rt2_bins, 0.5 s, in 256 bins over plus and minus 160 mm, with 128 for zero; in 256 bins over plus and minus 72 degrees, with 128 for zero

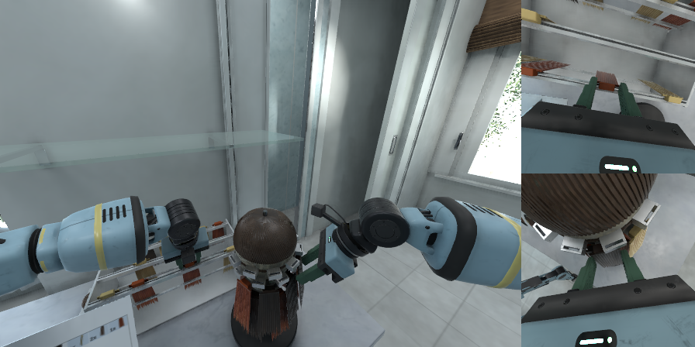R 518 -135 238, 25 55 -80, 91 -42 -1, 45. L 634 179 164, 31 14 -94, 40 -92 0, 39. Base. Camera 213 -7 596, 94 -7 -34, -7 -100 0

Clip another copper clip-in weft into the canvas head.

0 128 128 122 128 128 128 177 128 128 127 128 128 128 221 128 128 128
